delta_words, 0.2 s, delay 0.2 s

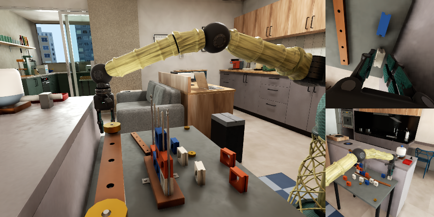R -254 269 765, 0 100 0, -97 0 -24, 32. Base. Camera 350, -1 24 97, 100 3 0

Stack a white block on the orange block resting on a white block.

R down 17 B500500500
